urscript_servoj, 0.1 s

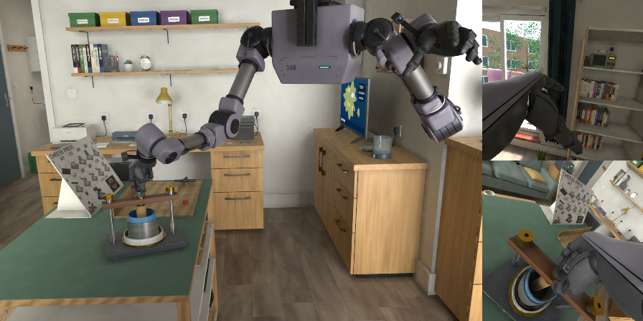R joints 30 5 58 -30 -104 111, 509 -426 191, 0 -1 -100, -47 -88 1, 36, tips 15 21 124, 23 72 126, 5 72 125, -11 40 65, -27 38 59. L joints 19 38 126 2 -74 80, 566 430 598, 79 -15 -59, -46 -78 -42, 96, tips 15 12 123, 26 -105 124, 5 -106 125, -16 -106 122, -40 -102 103. Torso joints 803. Base. Camera 1455 509 607, -84 -48 -24, -49 87 -2
servoj([0.5321, 0.0952, 1.0191, -0.5224, -1.8177, 1.9363]) # right
rq_move(159) # right
set_thumb([0.015, 0.021, 0.124]) # right
set_index([0.023, 0.072, 0.126]) # right
set_middle([0.005, 0.072, 0.125]) # right
set_ring([-0.011, 0.040, 0.065]) # right
set_little([-0.027, 0.038, 0.059]) # right
servoj([0.3333, 0.6562, 2.2069, 0.0306, -1.2955, 1.4002]) # left
rq_move(0) # left
set_thumb([0.015, 0.012, 0.123]) # left
set_index([0.026, -0.105, 0.124]) # left
set_middle([0.005, -0.106, 0.125]) # left
set_ring([-0.016, -0.106, 0.122]) # left
set_little([-0.040, -0.102, 0.103]) # left
set_torso([0.803])
set_base([0.000, 0.000, 0.0000])

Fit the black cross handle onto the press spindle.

servoj([0.5241, 0.0957, 1.0503, -0.5265, -1.8306, 1.9300]) # right
rq_move(160) # right
set_middle([0.005, 0.073, 0.125]) # right
set_ring([-0.011, 0.040, 0.066]) # right
set_base([0.000, 0.000, -0.0001])
